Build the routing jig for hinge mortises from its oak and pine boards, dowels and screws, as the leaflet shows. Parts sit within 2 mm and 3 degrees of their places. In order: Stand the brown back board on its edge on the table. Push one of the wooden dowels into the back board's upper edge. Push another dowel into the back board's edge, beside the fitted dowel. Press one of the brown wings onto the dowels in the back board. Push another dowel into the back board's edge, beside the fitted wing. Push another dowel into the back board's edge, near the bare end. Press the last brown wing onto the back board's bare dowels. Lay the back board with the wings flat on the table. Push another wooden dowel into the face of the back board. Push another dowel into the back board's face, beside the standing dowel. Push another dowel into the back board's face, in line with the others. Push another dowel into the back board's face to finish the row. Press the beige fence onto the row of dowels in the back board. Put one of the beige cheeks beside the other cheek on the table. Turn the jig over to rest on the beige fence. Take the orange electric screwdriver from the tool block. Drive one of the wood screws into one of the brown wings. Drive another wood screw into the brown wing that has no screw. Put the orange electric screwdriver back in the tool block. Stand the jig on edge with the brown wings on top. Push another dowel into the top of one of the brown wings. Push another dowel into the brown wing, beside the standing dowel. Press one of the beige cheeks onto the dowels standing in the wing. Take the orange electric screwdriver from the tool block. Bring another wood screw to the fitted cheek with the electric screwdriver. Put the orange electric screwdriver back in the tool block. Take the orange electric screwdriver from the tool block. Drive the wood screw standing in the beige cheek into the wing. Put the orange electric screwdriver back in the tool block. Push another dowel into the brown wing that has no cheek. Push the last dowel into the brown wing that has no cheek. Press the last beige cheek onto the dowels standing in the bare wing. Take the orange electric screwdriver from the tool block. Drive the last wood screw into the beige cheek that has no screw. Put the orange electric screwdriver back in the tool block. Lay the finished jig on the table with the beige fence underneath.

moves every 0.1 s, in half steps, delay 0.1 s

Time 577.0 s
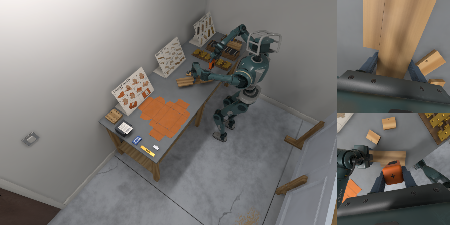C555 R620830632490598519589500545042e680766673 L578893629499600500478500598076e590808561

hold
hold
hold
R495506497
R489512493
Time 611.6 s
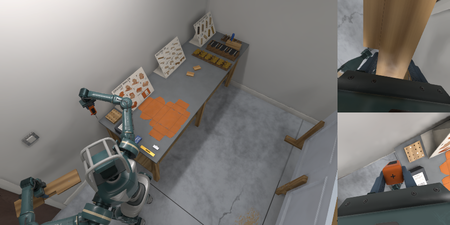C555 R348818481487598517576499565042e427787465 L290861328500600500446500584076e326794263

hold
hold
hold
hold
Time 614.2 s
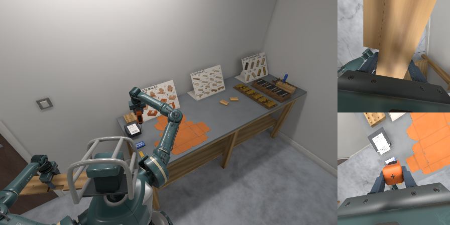C540 R442710505495598521597500524042e506678457 L322754400499600500492500600076e324687326

B498495499
B496492499
B495490499
B495488499
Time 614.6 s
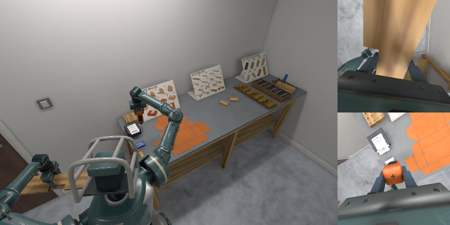C540 R443710506495598521597500524042e508678458 L323754401500600500492500600076e325687327

B494486498
B493484498
B492482498
B491479498
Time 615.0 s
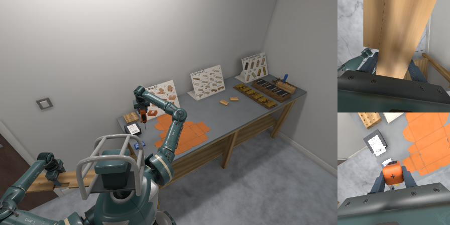C540 R450710509495598521597500524042e514678460 L329754404500600500492500600076e331687330

B490478497
B490476496
B489474496
B488472497
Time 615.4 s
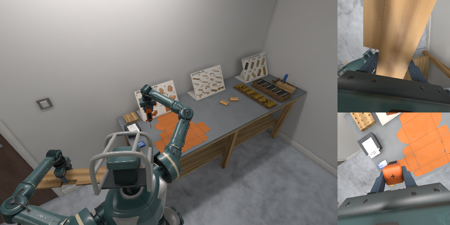C540 R461710512495598521597500523042e525678463 L339754409500600500493500600076e340687335

B487470497
B487469496
B486468496
B485466496
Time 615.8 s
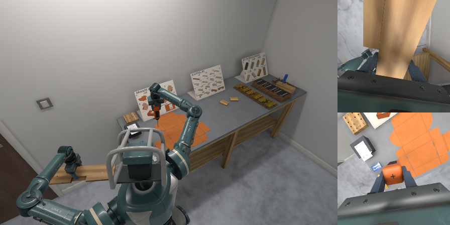C540 R473710517496598521598500522042e538678467 L351754414499600500494500600076e353687341

B485465496
B485463495
B484462495
B483461495
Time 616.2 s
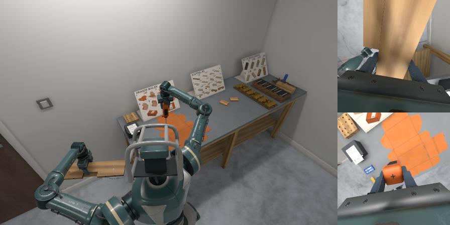C540 R492710523496598521598500521042e555678472 L368754422500600500495500600076e368687348

B483461495
B483460495
B483459495
B482459495
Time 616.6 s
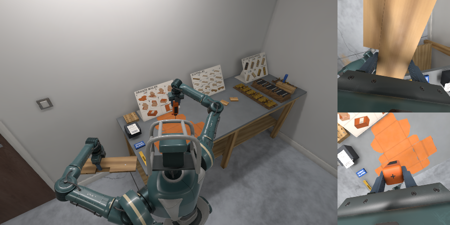C540 R512710529496598521598500519042e574678477 L386754430500600500497500600076e385687356

B482459495
B482458494
B482458494
B482458495
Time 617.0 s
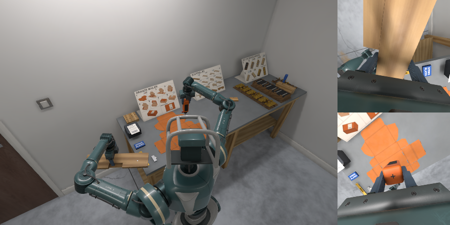C540 R530710534496598521598500518042e593678482 L403754437499600500498500600076e403687364

B482459495
B482459495
B482459495
B483460495
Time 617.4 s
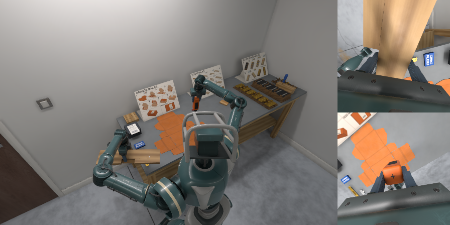C540 R553710541497598521599500516042e613678487 L425754446500600500500500600076e421687372

B484461495
B484461495
B484462495
B484463495
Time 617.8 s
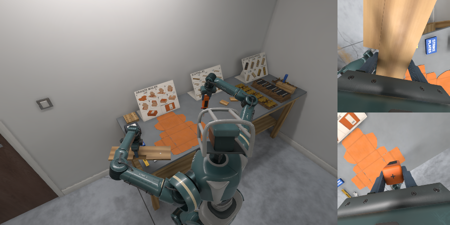C540 R573710546497598521599500515042e632678491 L443754453500600500501500600076e438687379

B484464496
B485466496
B486467496
B487468496
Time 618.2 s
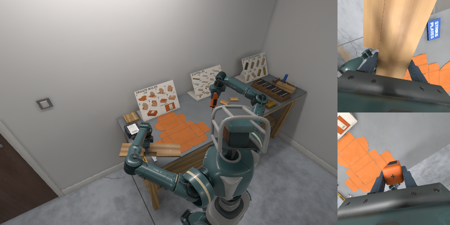C540 R589710550497598521599500514042e650678495 L458754458499600500503500600076e454687385

B487469496
B487471496
B488473496
B489475497
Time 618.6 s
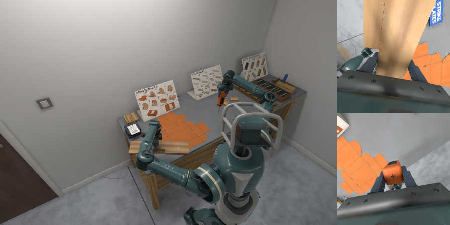C540 R607710554498598521599500512042e665678498 L475754464499600500504500600076e468687390

B491477497
B491479498
B492482498
B493484498
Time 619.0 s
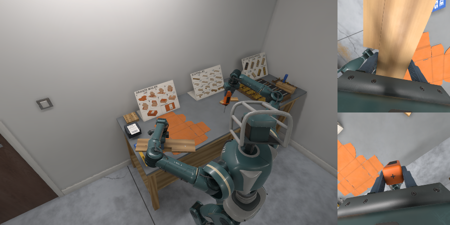C540 R619710557498598521599500511042e676678500 L486754468499600500505500600076e478687394

B494485498
B495487498
B495489498
B496492499
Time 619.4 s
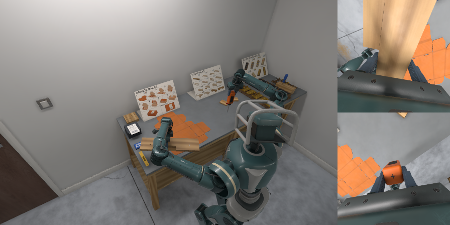C540 R626710558498598521599500511042e683678502 L493754471499600500505500600076e485687397

B497494500
hold
B500498500
hold
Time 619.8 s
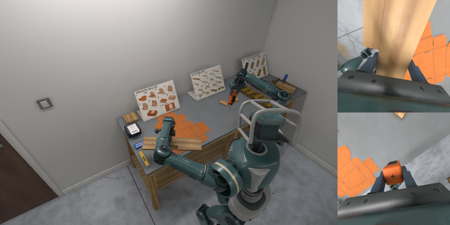C540 R630710559498598521599500511042e686678502 L496754471499600500506500600076e488687397

B500497499
B501495499
B501492499
B502490499
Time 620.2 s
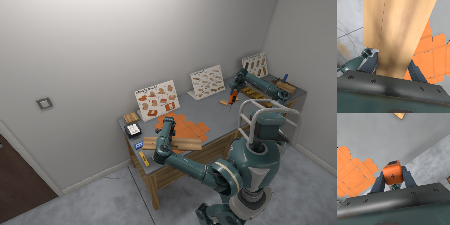C540 R630710559498598521599500510042e687678503 L496754472500600500506500600076e489687399

B502488499
B502487499
B502485498
B503483498
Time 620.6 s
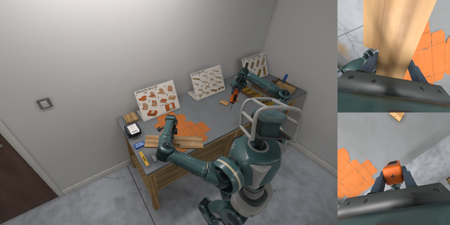C540 R634710563498598521599500510042e691678506 L500754476500600500506500600076e492687402

B503480498
B504479498
B504477497
B504476497
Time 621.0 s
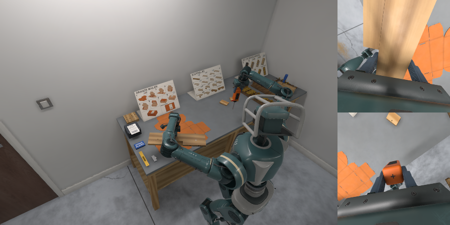C540 R641710569498598521600500510042e697678511 L506754483499600500507500600076e498687409

B504474497
B504472497
B505470497
B505469496
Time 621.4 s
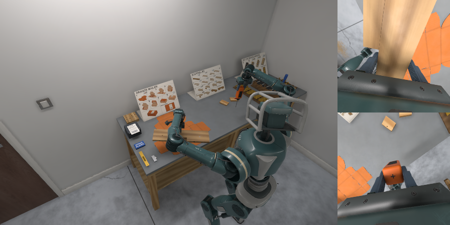C540 R650710576498598521600500509042e706678519 L515754492499600500508500600076e505687418

B505468496
B505467496
B506465497
B506464496
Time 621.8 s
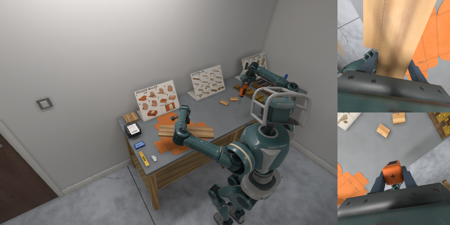C540 R662710586499598521600500508042e717678527 L525754503499600500509500600076e515687429

B506463496
B506463496
B507461496
B507460495
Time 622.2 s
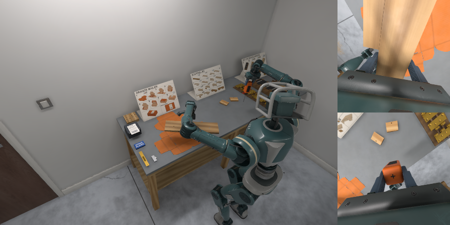C540 R675710597499598521600500506042e729678538 L538754515499600500510500600076e526687442

B506460495
B506460496
B507459496
B507458495
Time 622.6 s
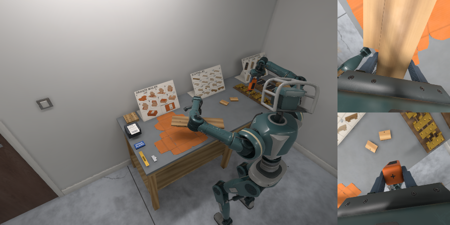C540 R689710608499598521600500505042e743678548 L551754528499600500511500599076e539687455

B507458495
B507458495
B507458496
B506458496
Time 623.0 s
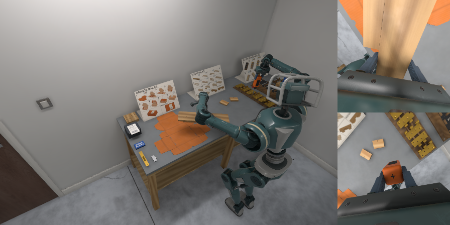C540 R705710620499598521600500504042e758678560 L566754542499600500512500599076e552687469

B506458495
B507459495
B507459495
B507460496
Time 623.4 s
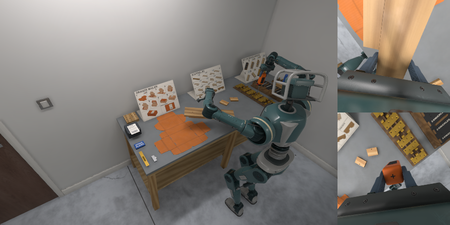C540 R721710632500598521600500502042e772678571 L580754556499600500514500599076e566687483

B506459496
B506461496
B506462495
B506463495
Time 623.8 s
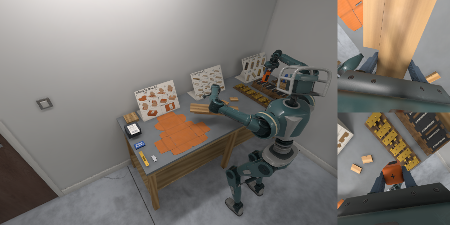C540 R735710643500598521600500501042e787678581 L594754569499600500515500599076e579687496

B506463496
B506464496
B506465496
B506467496
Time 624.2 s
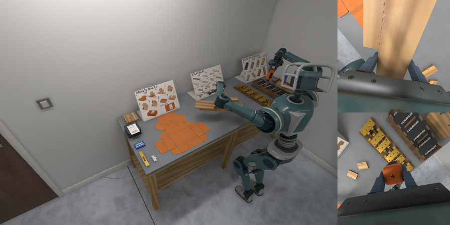C540 R749710653500598521600500500042e800678590 L607754580499600500516500599076e591687508

B505468497
B505470497
B505471497
B504473497
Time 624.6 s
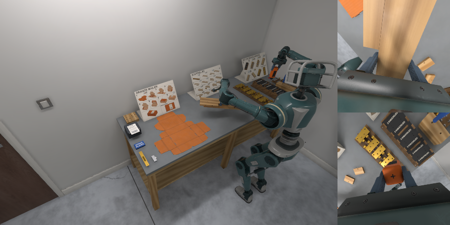C540 R762710661500598521600500499042e811678598 L619754590499600500517500598076e602687518

B504474497
B504476497
B504478497
B503480498
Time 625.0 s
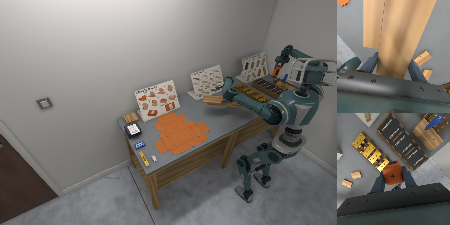C540 R772710668501598521600500498042e821678604 L628754598499600500518500598076e610687526

B503481498
B503483498
B503485498
B502488499
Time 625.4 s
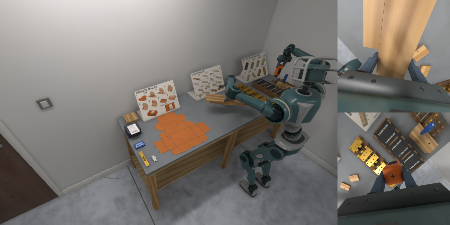C540 R779710673501598521600500497042e828678609 L635754604499600500519500598076e617687532

B501490499
B501492499
B501494499
B501496500
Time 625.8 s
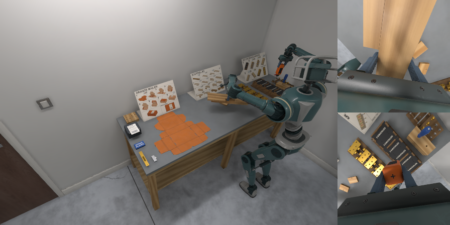C540 R783710676501598521600500497042e832678612 L639754607499600500519500598076e621687535

hold
hold
L500496498500498500500
L500498498500488500500
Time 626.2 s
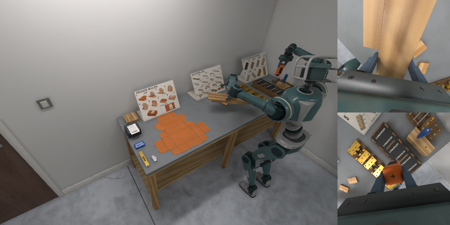C540 R784710677501598521600500497042e833678612 L640754608499600500519500598076e621687536

L501502496500476498500
L503506491500464498500
L502510487498456498500
L500512488498450498500
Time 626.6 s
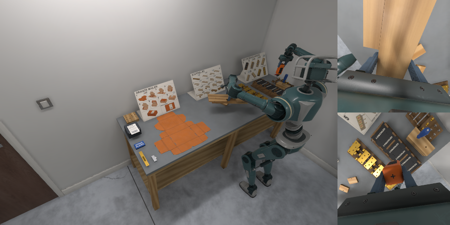C540 R784710676501598521600500497042e833678612 L640755607500600500503500600076e621687535

L500512488500446498500
L502512489500446500500
L502512487500446500500
L502512487500446498500e497498492
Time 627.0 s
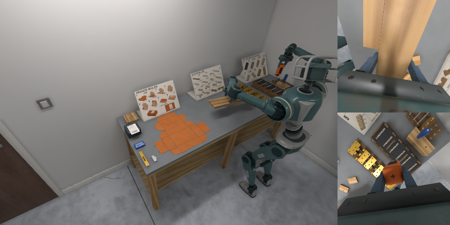C540 R784710676501598521600500497042e833678612 L640759605499600500464500593076e620688534

L500512488500444498500e497496492
L500512490500446498500e497500494
L502512489500446498500e497500494
L502512487500446498500e497500494
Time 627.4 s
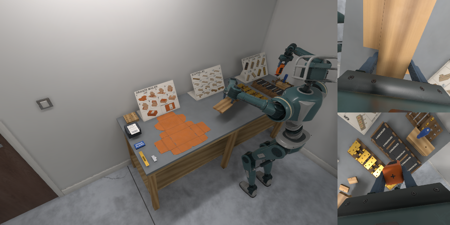C540 R784710676501598521600500497042e833678612 L640762603500600499429500570076e620688533

L502512487500444500500
L500514488502444500500
L500512490502446498500
L500512488500446498500
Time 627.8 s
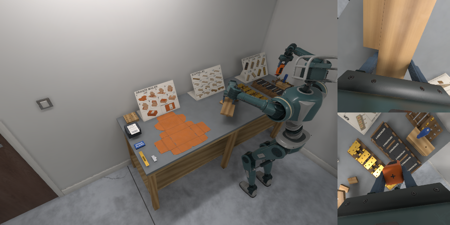C540 R784710676501598521600500497042e833678612 L640766600499600500407500535076e619688532

L502512489500444498500
L502512489502444500500
L500512490502444500500e500498498
L500514490500446498500e500498498
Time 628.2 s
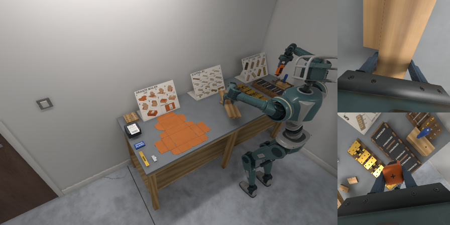C540 R784710676501598521600500497042e833678612 L640769599500600499400500499076e618689531

L503514493500446498500
L503514491502444500500
L501514494502444500500
L499514494500444500500
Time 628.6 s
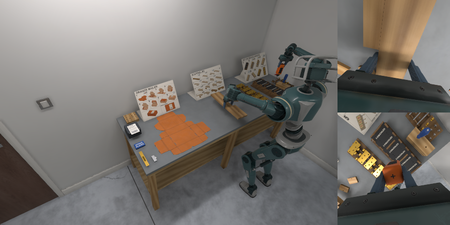C540 R784710676501598521600500497042e833678612 L640774597500600499411500454076e618689531

L499516496500444500500
L501516496502444500500
L501514496502446500500e503498506
L501514496502446500500
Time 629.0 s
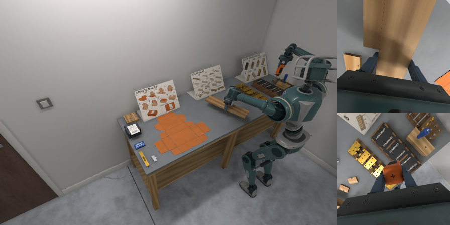C540 R784710677501598521600500497042e833678612 L640778596500600499438500422076e618691531

L500512500502450500500
L500510498500458500500
L500510498500468500500
L502520500502482500500
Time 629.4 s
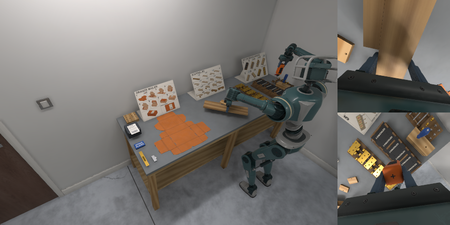C540 R784710676501598521600500497042e833678612 L640781595501600500471500404076e619691532

L500530500502492500500
L500520500e498520502
L500504498500500502500
L500502498
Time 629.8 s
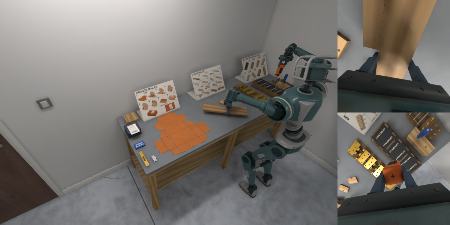C540 R784710676501598521600500497042e832678612 L640786595501600500480500402076e618694533

hold
R497498496
R476498482500496500500
R451498466500492500500
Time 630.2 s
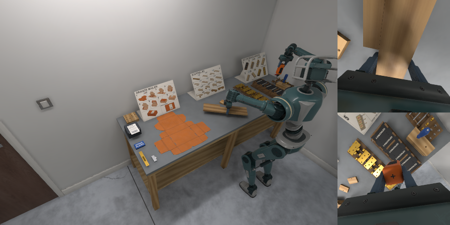C540 R784710676501598521600500497042e833678612 L640786595501600500480500402076e618694533

R428498450500490500500
R414498438498488500500
R407498435498486500500e473476509
R404500432500484500500e465470510
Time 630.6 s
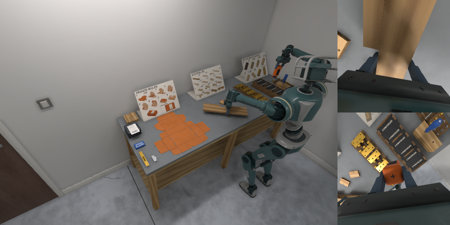C540 R771710667499598521600500504042e830676613 L640786595501600500480501402076e618694533

R404498432500486500500e459470511
R404500432500486500500e452472515
R407500433498486500500e446470514
R405500434498486500500e441468513
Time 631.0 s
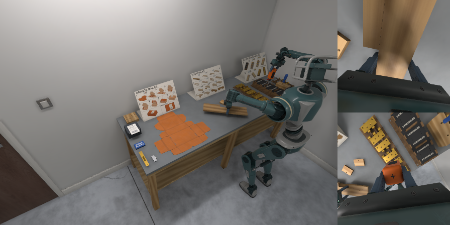C540 R751710652498598521599499514042e821670616 L640786595501600500480501402076e618694533

R405498434500486500500e435470512
R405498434500486502500e431472510
R407498433500486502500e426472507
R407498433500486500500e419472502
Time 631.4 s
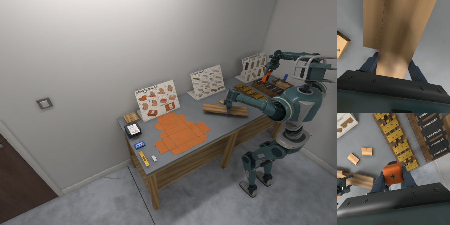C540 R731711638495598520597500524042e807664618 L640786595501600500480501402076e618694533

R407498433500486500500e414474499
R403498434500484502500e411478494
R405500434500484502500e409482490
R407500433500486500500e408486484
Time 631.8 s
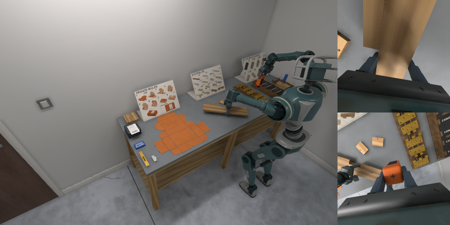C540 R711711623493598519594500534042e789659618 L640786595501600500480501402076e618694533

R407498433500486500500e407488480
R404498432500486502500e406492474
R404500432502486502500e405496468
R409504433502486502500e409500466
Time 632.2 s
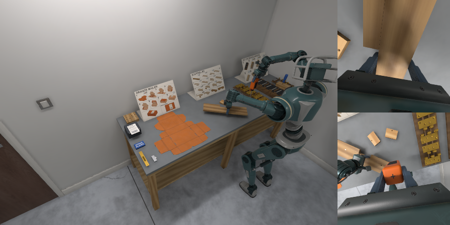C540 R691711609491598518590500544042e769656614 L640786595501600500480501402076e618694533

R421520443500486502500e421508469
R437536456500488502500
R463548476500492500500
R484546493500494500500
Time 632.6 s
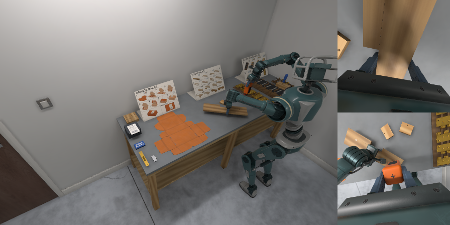C540 R674716597489598518585500552042e752658607 L640786595501600501480501402076e618694533

R498530498
hold
hold
hold
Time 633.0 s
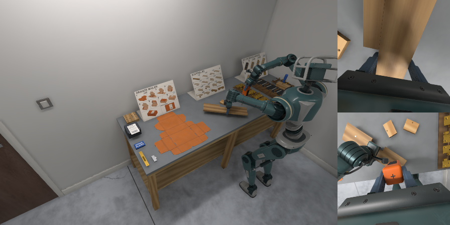C540 R672722595489598518584500555042e750661608 L640786595501600500480501402076e618694533

hold
hold
R500498502
hold
R500498502
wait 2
R502474500 L500476498
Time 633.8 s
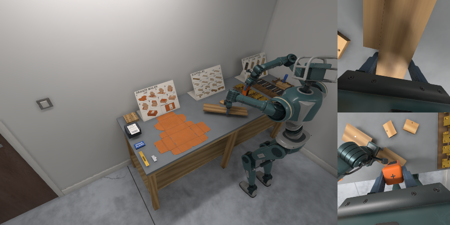C540 R672722596489598518584500555042e750661608 L640786595501600501480501402076e618694533

R507450505 L501446496
R531446523 L506412489
R558464542 L510400476
R575490558e577494535 L514404465
